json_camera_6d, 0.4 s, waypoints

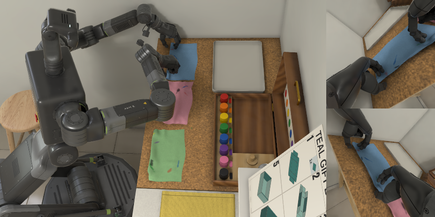R 26 -168 1985, 7 58 81, 88 -42 22, 24, tips 15 27 124, 24 66 125, 6 67 125, -10 40 66, -22 39 60. L 37 -309 2100, 12 57 81, -99 -3 17, 26, tips 15 -27 125, 24 -70 126, 6 -66 125, -10 -40 66, -21 -39 60. Base. Camera 1433, -8 -64 -77
{"right": {"position": [0.026, -0.168, 1.985], "rotation": [-0.468, -0.700, 0.540, 0.881, -0.416, 0.224], "gripper": 0.024, "thumb": [0.015, 0.027, 0.124], "index": [0.024, 0.066, 0.125], "middle": [0.006, 0.067, 0.125], "ring": [-0.010, 0.040, 0.066], "little": [-0.022, 0.039, 0.060]}, "left": {"position": [0.037, -0.309, 2.100], "rotation": [-0.118, 0.822, -0.557, -0.986, -0.029, 0.166], "gripper": 0.026, "thumb": [0.015, -0.027, 0.125], "index": [0.024, -0.070, 0.126], "middle": [0.006, -0.066, 0.125], "ring": [-0.010, -0.040, 0.066], "little": [-0.021, -0.039, 0.060]}, "base": [0.000, 0.000, 0.000]}

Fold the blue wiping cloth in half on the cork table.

{"right": {"position": [0.025, -0.167, 1.986], "rotation": [-0.468, -0.700, 0.540, 0.881, -0.414, 0.227], "gripper": 0.010, "thumb": [0.016, 0.037, 0.122], "index": [0.023, 0.063, 0.124], "middle": [0.006, 0.062, 0.124], "ring": [-0.010, 0.040, 0.063], "little": [-0.021, 0.039, 0.057]}, "left": {"position": [0.036, -0.308, 2.102], "rotation": [-0.119, 0.823, -0.555, -0.987, -0.036, 0.158], "gripper": 0.018, "thumb": [0.015, -0.032, 0.124], "index": [0.023, -0.064, 0.125], "middle": [0.006, -0.063, 0.125], "ring": [-0.010, -0.040, 0.066], "little": [-0.021, -0.040, 0.059]}, "base": [0.000, 0.000, 0.000]}
